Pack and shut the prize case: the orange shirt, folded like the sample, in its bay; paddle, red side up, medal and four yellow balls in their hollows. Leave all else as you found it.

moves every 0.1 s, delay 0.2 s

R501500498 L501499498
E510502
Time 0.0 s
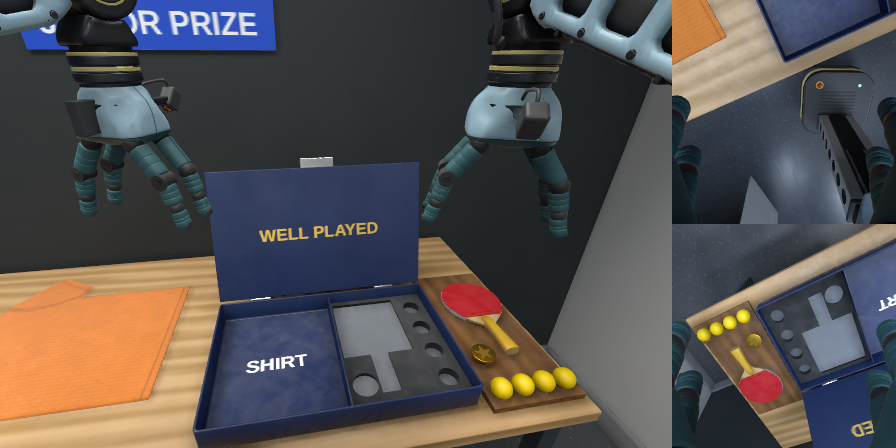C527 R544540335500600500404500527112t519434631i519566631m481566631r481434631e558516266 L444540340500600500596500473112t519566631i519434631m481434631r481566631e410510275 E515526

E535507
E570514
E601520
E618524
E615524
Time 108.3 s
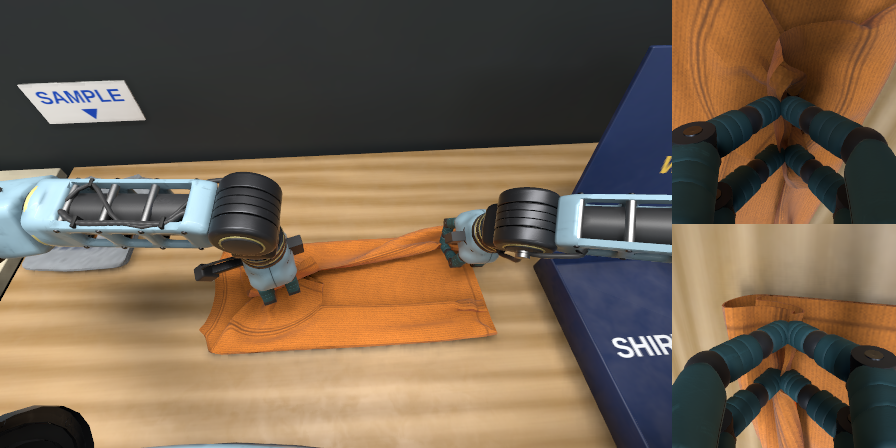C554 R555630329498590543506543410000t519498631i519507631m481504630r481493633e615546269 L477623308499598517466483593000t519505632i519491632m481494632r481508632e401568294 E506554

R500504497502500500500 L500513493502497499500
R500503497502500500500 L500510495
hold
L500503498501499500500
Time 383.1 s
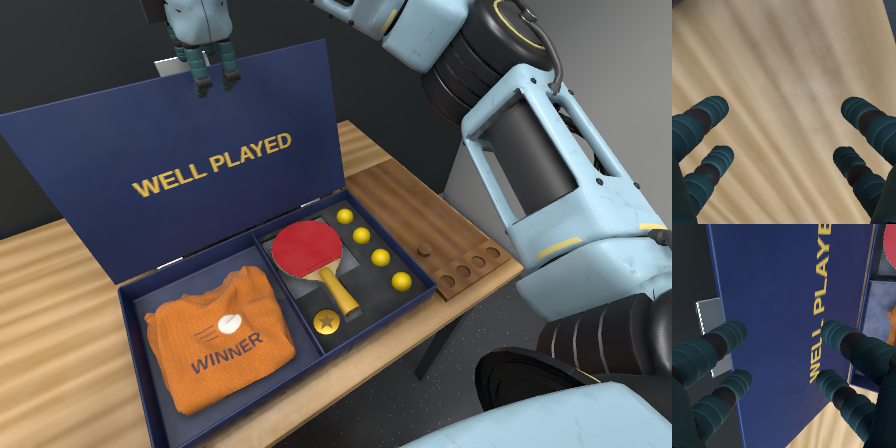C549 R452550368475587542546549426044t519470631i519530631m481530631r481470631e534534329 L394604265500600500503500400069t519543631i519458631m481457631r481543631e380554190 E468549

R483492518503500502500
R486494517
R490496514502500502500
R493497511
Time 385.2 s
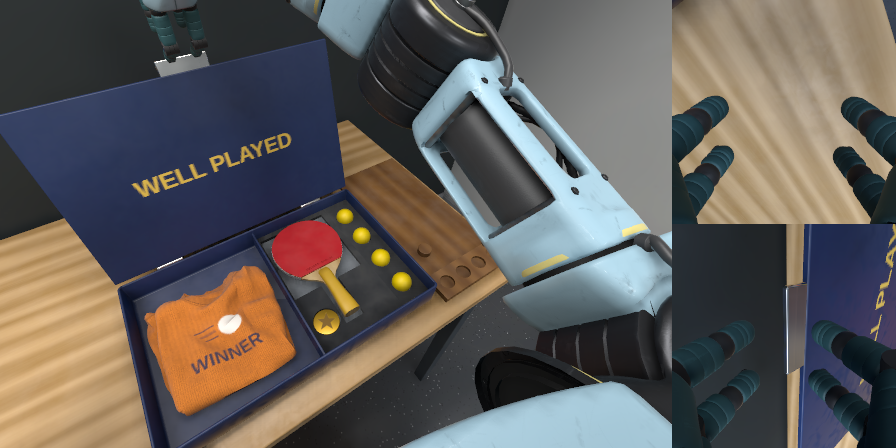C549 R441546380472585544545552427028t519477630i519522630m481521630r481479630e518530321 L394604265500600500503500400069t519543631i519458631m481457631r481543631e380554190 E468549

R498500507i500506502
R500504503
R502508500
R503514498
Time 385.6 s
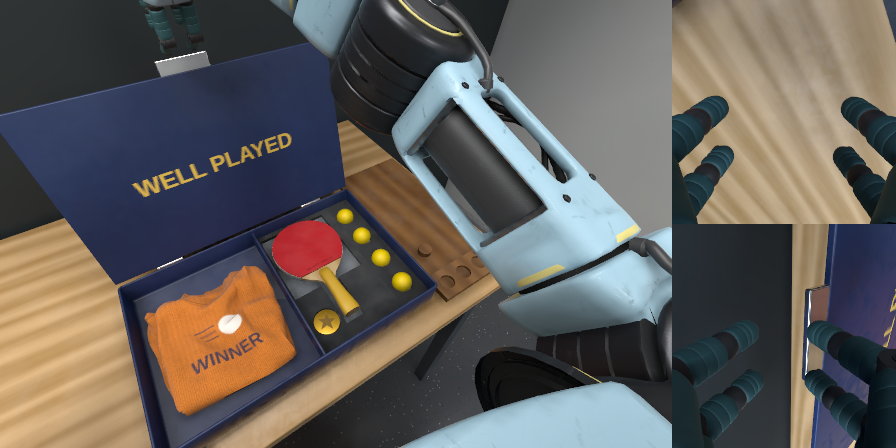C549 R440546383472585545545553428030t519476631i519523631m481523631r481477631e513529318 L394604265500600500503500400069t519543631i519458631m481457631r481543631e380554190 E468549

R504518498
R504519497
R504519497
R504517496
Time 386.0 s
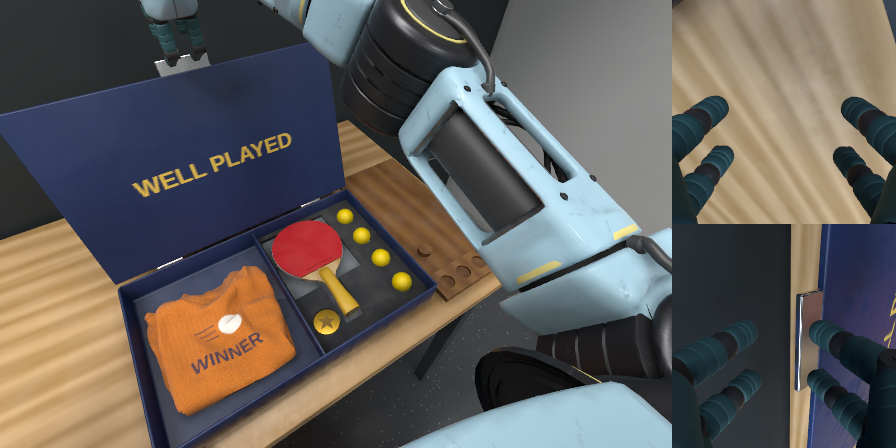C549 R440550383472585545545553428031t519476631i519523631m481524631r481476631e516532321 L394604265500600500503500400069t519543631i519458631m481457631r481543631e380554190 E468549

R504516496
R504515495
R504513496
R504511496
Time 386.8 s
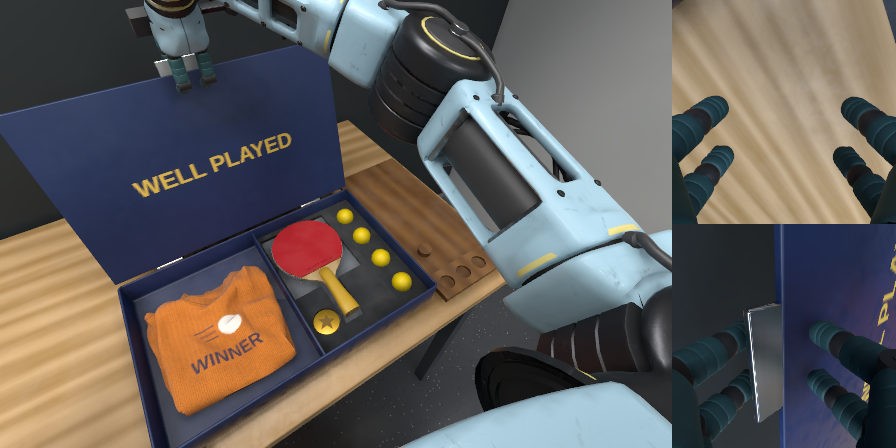C549 R441560381472585545545553428031t519476631i519523631m481524631r481476631e523538326 L394604265500600500503500400069t519543631i519458631m481457631r481543631e380554190 E468549

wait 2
B499500500
Rt499500500 B492500500
B480500500
B465500500
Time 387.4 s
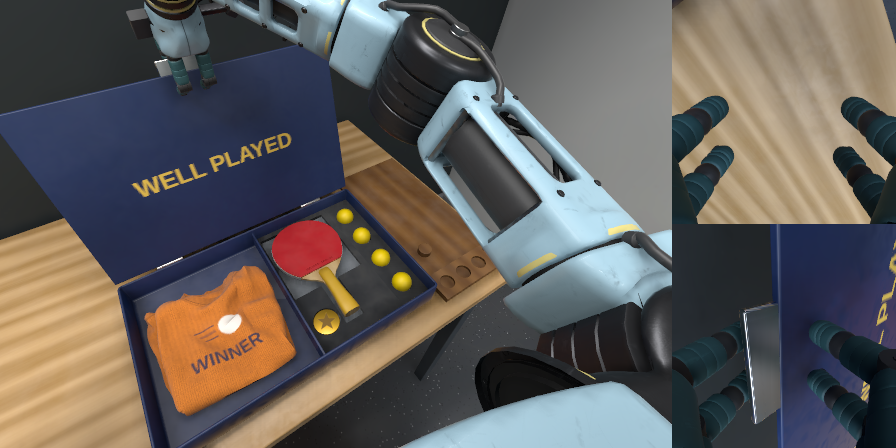C549 R441560381472585545545553428031t519476631i519523631m481524631r481476631e523538325 L395604265501600500503500400069t519543631i519458631m481457631r481543631e381554189 E468549

Rr500501500 B452500500
B443500500
B438500500
B438500500
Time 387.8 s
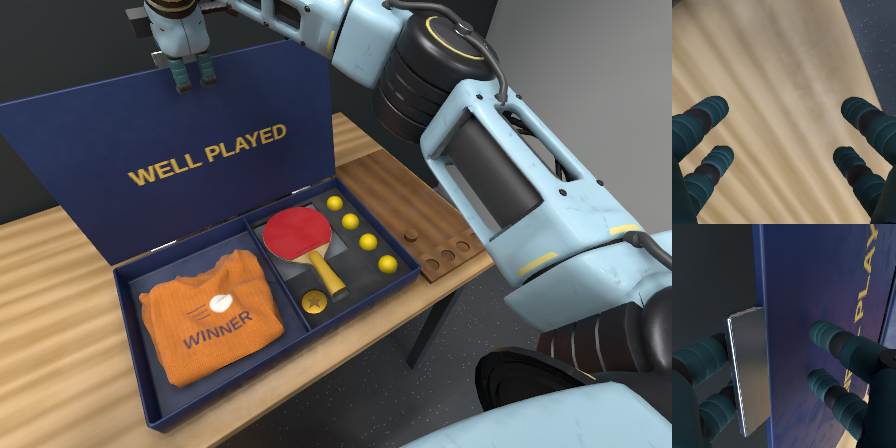C549 R442560380472585545545553428032t518476631i519523631m481524631r481475631e524538326 L395604264500600500503500400069t519543631i519458631m481457631r481543631e381554189 E468549

B442500500
B449500500
B460500500
B474500500
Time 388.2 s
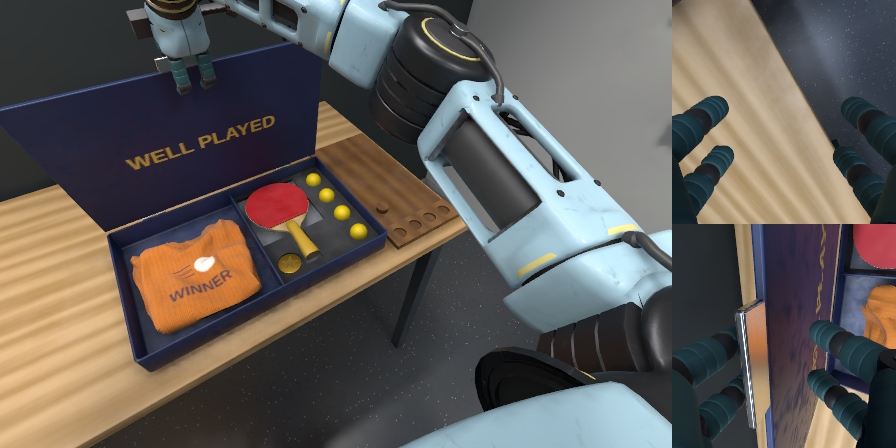C549 R441560381472585545545553428031t518476631i519523631m481524631r481476631e522538327 L394604266500600500503500400069t519543631i519458631m481457631r481543631e380554191 E468549

B489500500
hold
hold
hold
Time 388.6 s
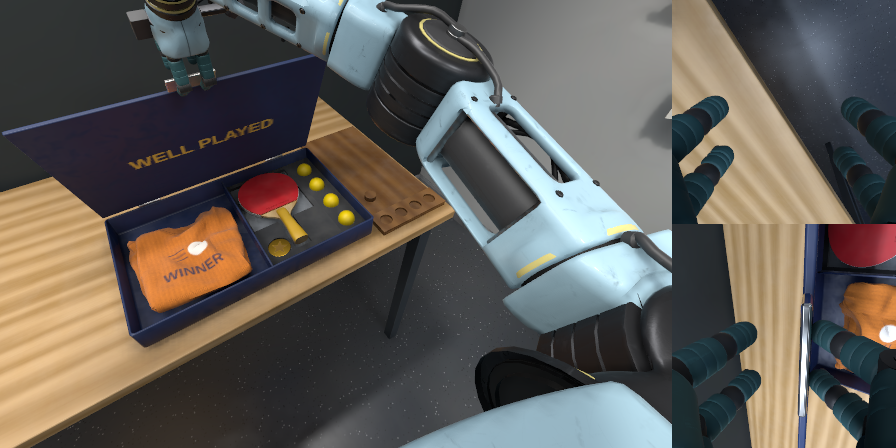C549 R441560382472585545545553428032t518476631i519524631m481525631r481476631e521538327 L394604266500600501503500400069t519543631i519458631m481457631r481543631e379555192 E468549

Rm500499500
hold
hold
hold
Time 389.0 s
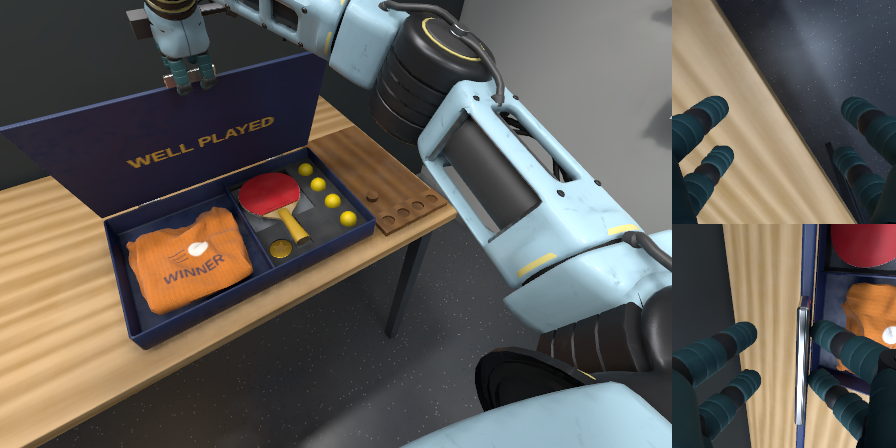C549 R441560381472585545545553428032t518476631i519524631m481524631r481476631e523538326 L394604265500600500503500400069t519543631i519458631m481457631r481543631e380554190 E468549

hold
R503501497
R505502494
R507503491
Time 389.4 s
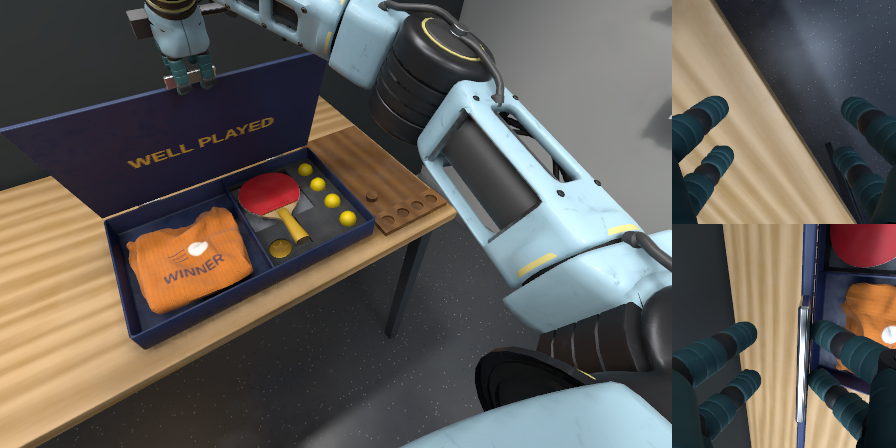C549 R441560381472585545545553428032t518476631i519524631m481524631r481476631e523538326 L394604265500600500503500400069t519543631i519458631m481457631r481543631e380554190 E468549

R509505489501500501500
R511507486
R512509484501500501500
R514511481
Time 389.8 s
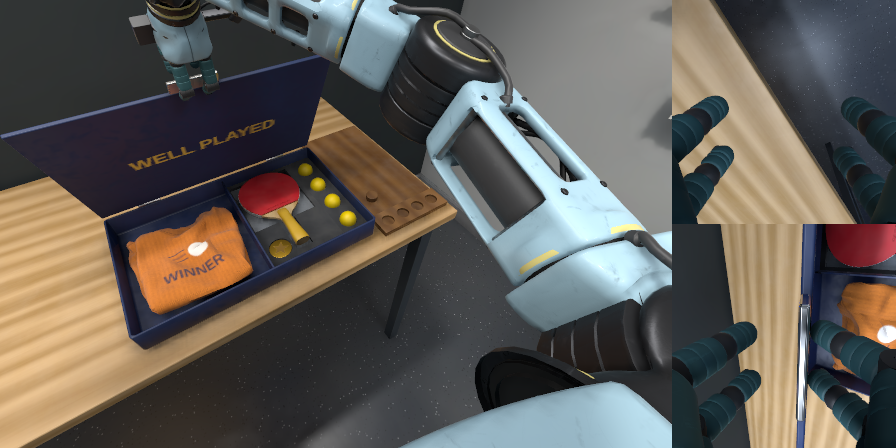C549 R443562378472584546544554428032t518476631i519524631m481524631r481476631e528539328 L394604265501600500503500400069t519543631i519458631m481457631r481543631e380554190 E468549

R515513478501500501500
R516516476
R516518475501500501500
R516519475501500501500
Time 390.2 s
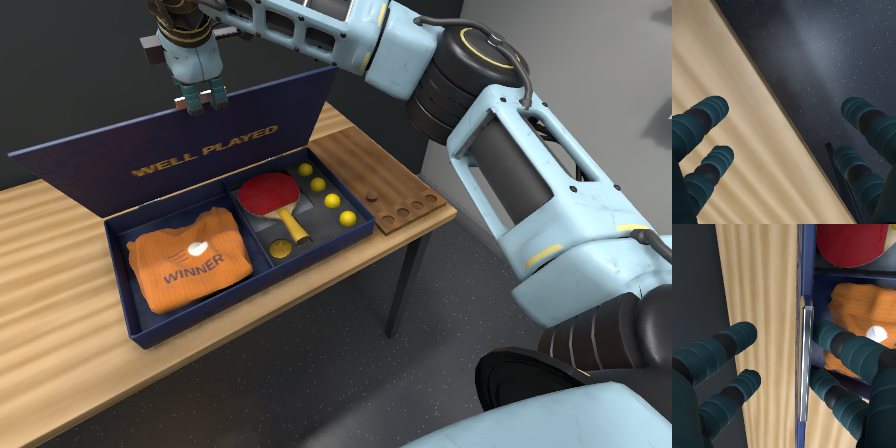C549 R447565371471583548543556429032t518476631i519524631m481524631r481476631e535542331 L394604265501600500503500400069t519543631i519458631m481457631r481543631e380554190 E468549

R516520475501500501500
R516521476501500501500m500499499
R516522476501499501500
R515523477501499501500
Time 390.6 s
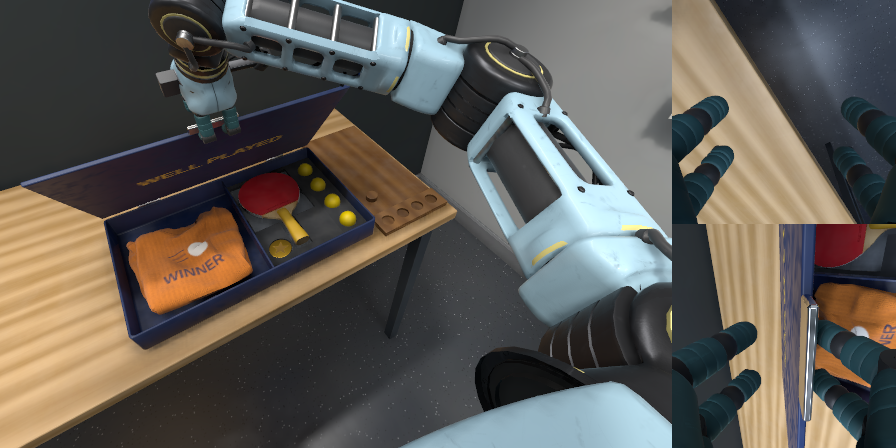C549 R452572364470582549543558430032t518476631i519524631m481524631r481476631e543546332 L394604265501600500503500400069t519543631i519458631m481457631r481543631e380554190 E468549

R515523477501500501500
R514524478501500501500i500499499
R514525479502500501500
R513526479
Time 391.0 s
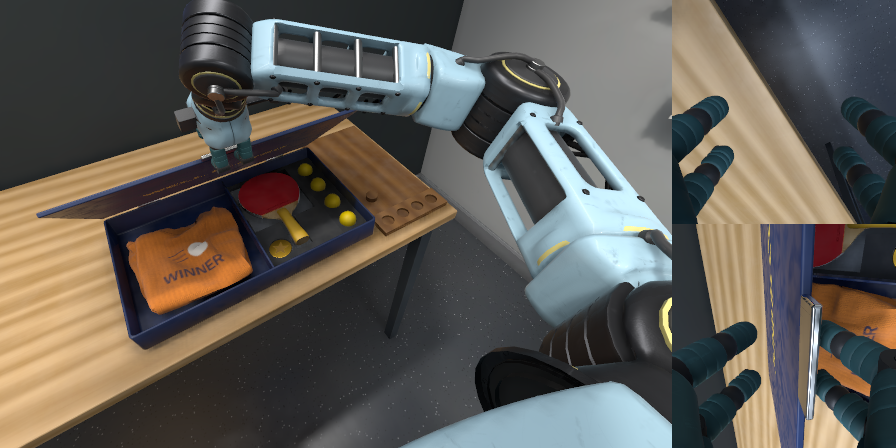C549 R457579357469580551542560432032t518476631i519524631m481525631r481476631e549549333 L394604265501600500503500400069t519543631i519458631m481457631r481543631e380554190 E468549

R513527480502500501500
R512528481
R512529482501500501500
R511529483501500501500
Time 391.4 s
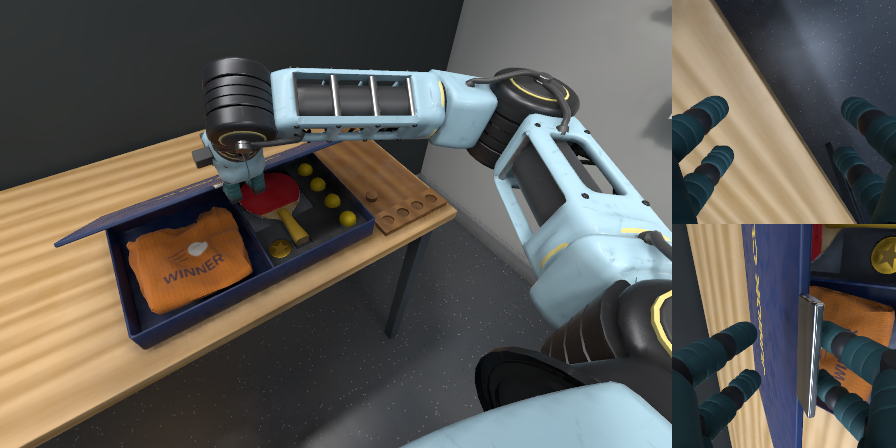C549 R460588350468579553541562433032t518476631i519525631m481525631r481476631e553553333 L394604265500600500503500400069t519543631i519458631m481457631r481543631e380554190 E468549

R511529484501500501500m500498500
R510530485502500501500
R509531486e507511499
R509532487502500501500m500498500
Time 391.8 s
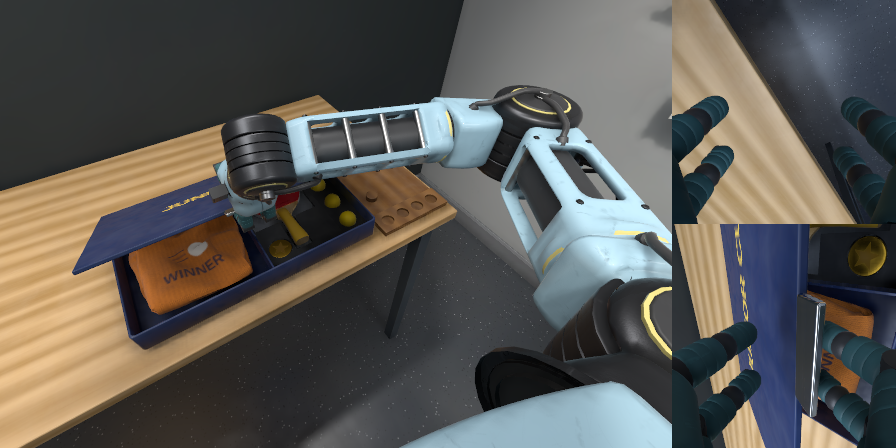C549 R463598345467577554540564434032t518476631i519524631m481524631r481476631e557558332 L394604265500600500503500400069t519543631i519458631m481457631r481543631e380554190 E468549

R508532488
R507533489501500501500i500498500
R506533490502500501500
R506533492
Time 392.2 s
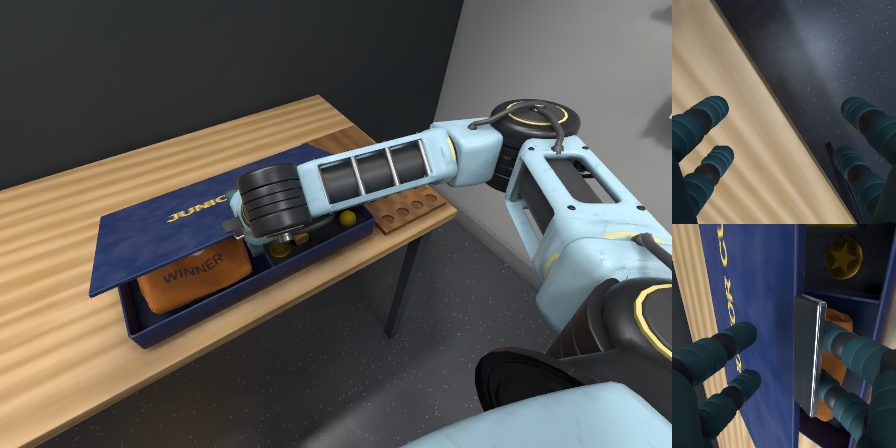C549 R466608342466576556540565435032t518476631i519524631m481524631r481476631e558562332 L394603265500600500503500400069t519543631i519458631m481457631r481543631e380554190 E468549

R505531493502500501500
R504528495i500499500
R503526495501500501500m500499500
R503522496501500501500
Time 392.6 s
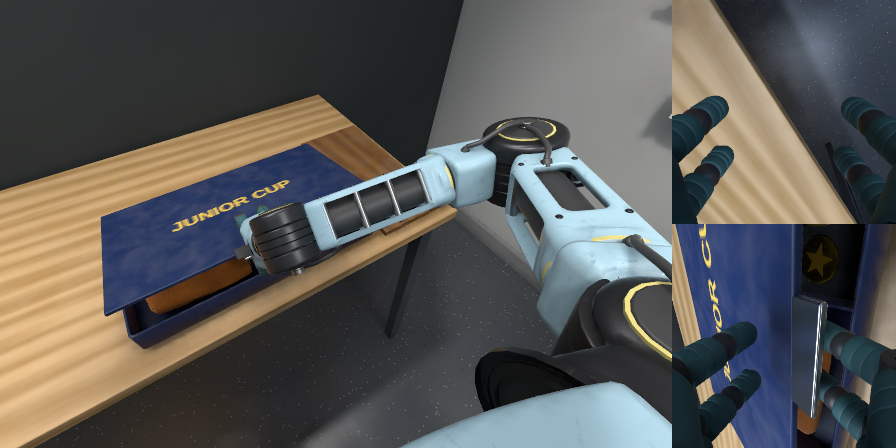C549 R467618340465574557539567437032t518476631i519524631m481524631r481476631e558567331 L394603265500600500503500400069t519543631i519458631m481457631r481543631e380554190 E468549

R502518497
R502514498
R501510498e498503499
R501507499e499500500
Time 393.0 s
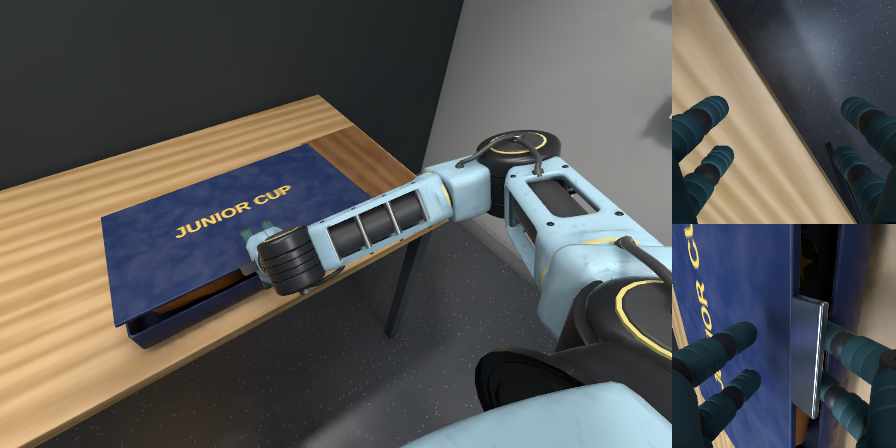C549 R468624339465573558539568437032t518476631i519524631m481524631r481476631e558570330 L394603265500600500503500400069t519543631i519458631m481457631r481543631e380554190 E468549

hold
hold
hold
R501500499
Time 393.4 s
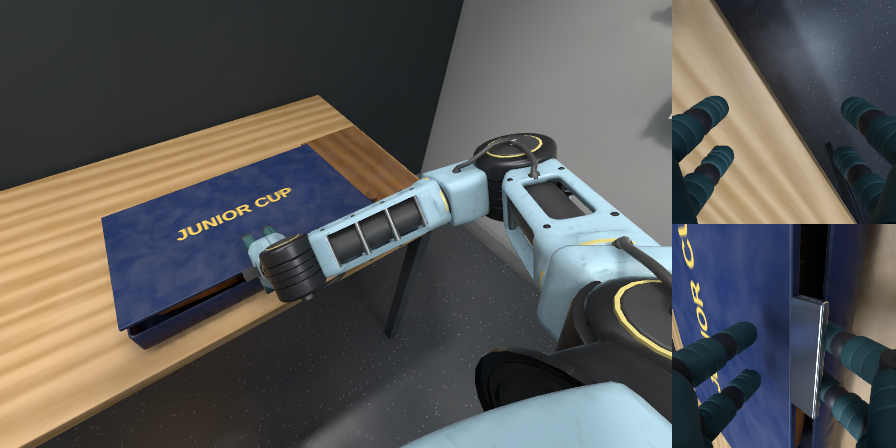C549 R468627339465573558539568437032t518476631i519524631m481524631r481476631e558571330 L394604265500600500503500400069t519543631i519458631m481457631r481543631e380554190 E468549

R501502499501500501500i500498500
R502504498
R502506498
R502507498
R502508498
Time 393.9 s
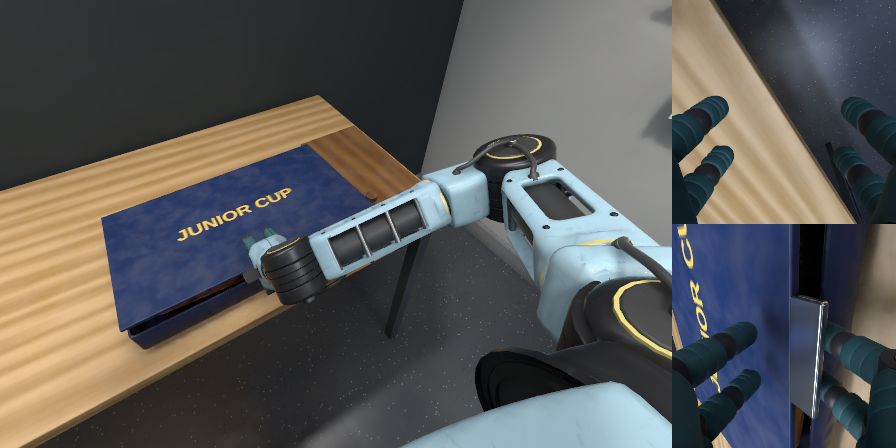C549 R468628338464573559538569438032t518476631i519524631m481524631r481476631e558571330 L394604265500600500503500400069t519543631i519458631m481457631r481543631e380554190 E468549

R501509498m500499499
R501509498
R501509499
R501508499
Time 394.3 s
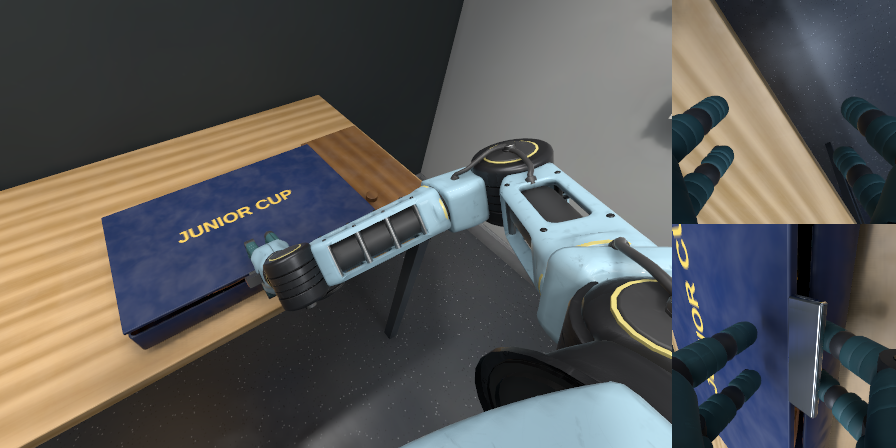C549 R468631338464573559538569438032t518476631i519524631m481524631r481476631e558572329 L394604265500600500503500400069t519543631i519458631m481457631r481543631e380554190 E468549

R501508499501500501500
R501507499
R501507499i500499499
R501505499
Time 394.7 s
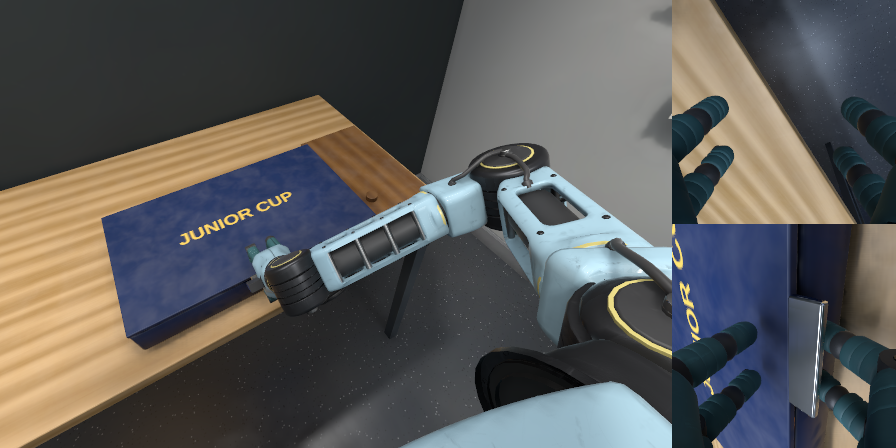C549 R468634338464572559537569439032t518476631i519524631m481524631r481476631e558574329 L394604265500600500503500400069t519543631i519458631m481457631r481543631e380554190 E468549

hold
Ri500501500m500500501
Rm500501501
hold
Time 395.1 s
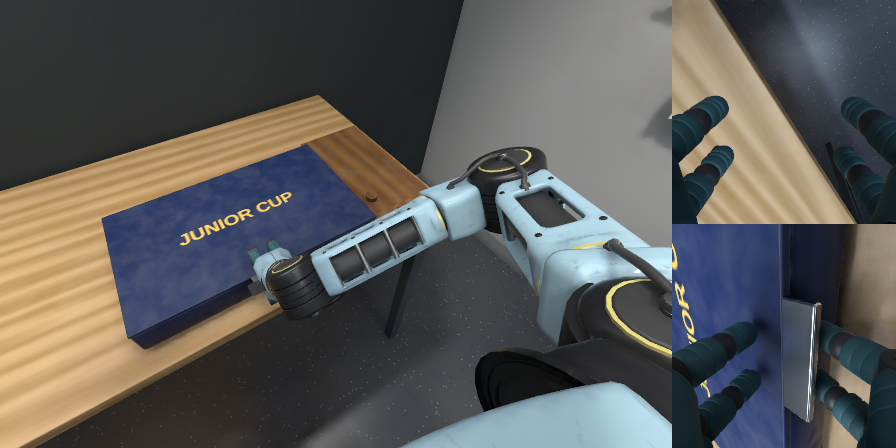C549 R468636338464572559537570439031t518476631i519523631m481523631r481476631e558575329 L394604265500600500503500400069t519543631i519458631m481457631r481543631e380554190 E468549

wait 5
R502499497t500488500i500512500m500512500r500488500
R503499495t500476500i500524500m500523500r500476500
R506499491499500499500t500467500i500534500m500533500r500466500
R508498488t500473500i500530500m500532499r500469499
R510497485498500499500t501483500i500522500r500478499
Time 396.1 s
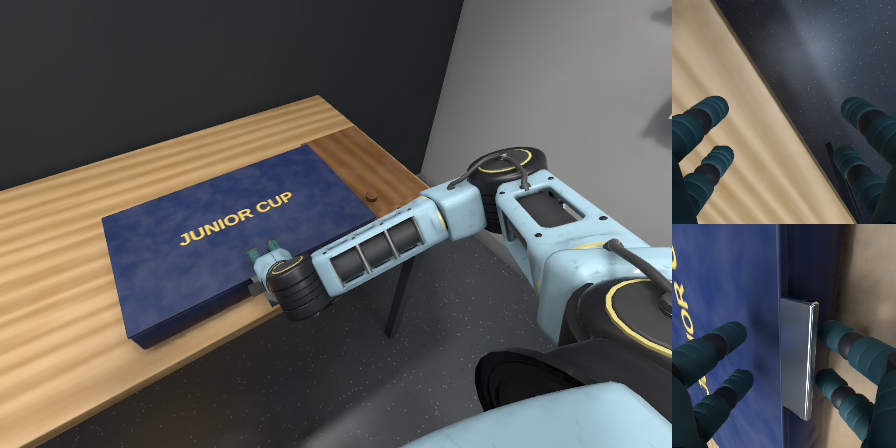C549 R468636337463572559538570439063t518459632i519539631m481539632r481461632e558575328 L394604265500600500503500400069t519543631i519458631m481457631r481543631e380554190 E468549

R512496482498500499500t501491499i500512499r500489499
R515494480497500498500e505496500
R517492478496500497500e507494501
R518490480495500497500
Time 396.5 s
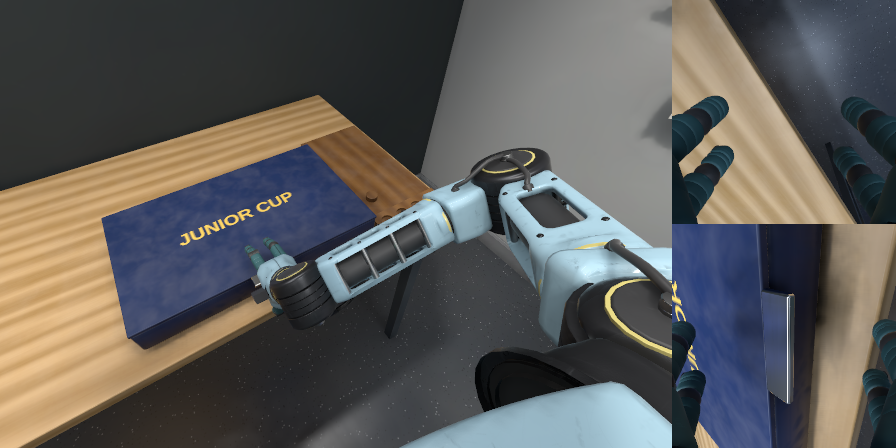C549 R471635332464573558538568437112t519435631i519565631m481565631r481435631e560575328 L394604265500600500503500400069t519543631i519458631m481457631r481543631e380554190 E468549

R517488485494500496500
R516485491494500496500
R516483496493500496500
R517480501493500496500
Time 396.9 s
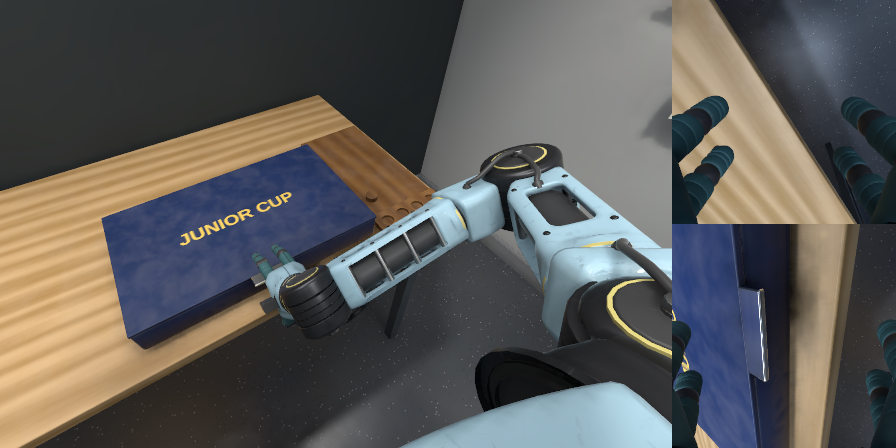C549 R476632327466577554540564434112t519434631i519566631m481566631r481434631e562573328 L394604265500600500503500400069t519543631i519458631m481457631r481543631e380554190 E468549

R518477504493500495500
R520476505493500495500
R521475507493500495500
R521475508493500496500
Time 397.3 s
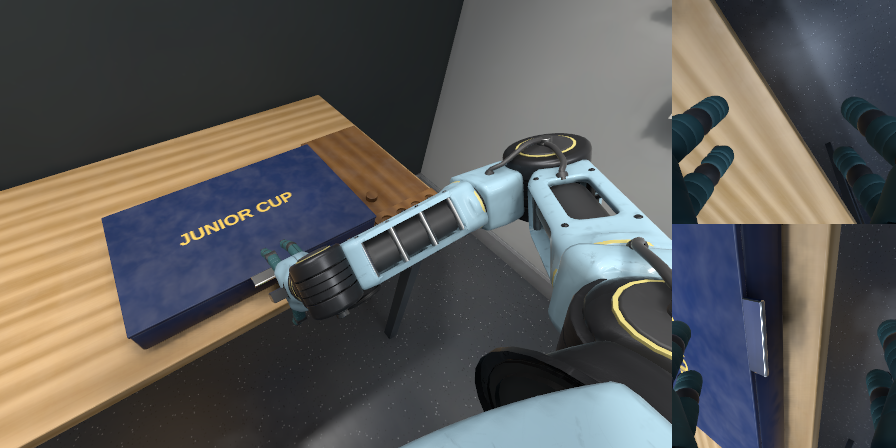C549 R481627326470582548543557430112t519434631i519566631m481566631r481434631e568569328 L394604265500600500503500400069t519543631i519458631m481457631r481543631e380554190 E468549

R521476509493500496500
R521478509493500496500
R521479510493500495500
R521480510493500495500
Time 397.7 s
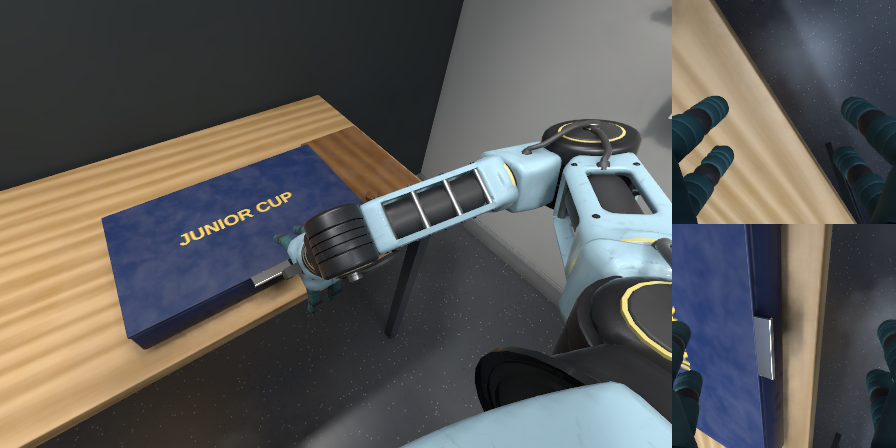C549 R489618329475588540546548425112t519434631i519566631m481566631r481434631e577562326 L394604265500600500503500400069t519543631i519458631m481457631r481543631e380554190 E468549

R520481510493500495500
R520482510494500496500
R521483511494500496500
R521484511494501496500
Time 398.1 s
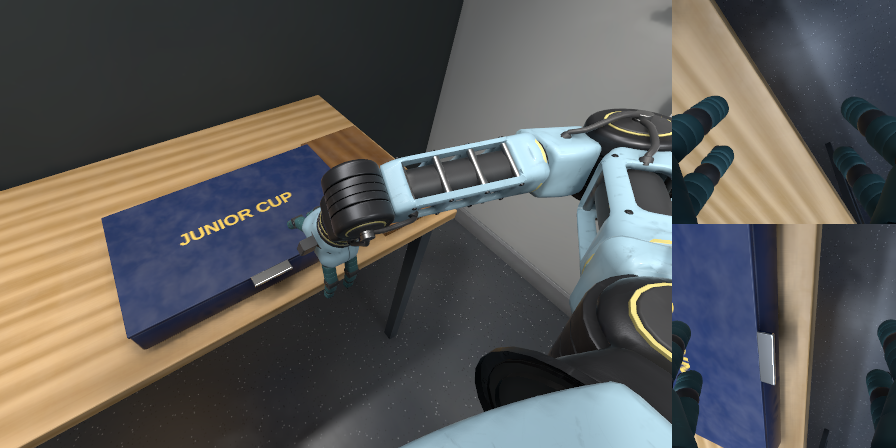C549 R495612332479592534548540422112t519434631i519566631m481566631r481434631e582559324 L394604265500600500503500400069t519543631i519458631m481457631r481543631e380554190 E468549

R520485510494501497500
R517487509495500497500
R514489508496500497500
R511492506
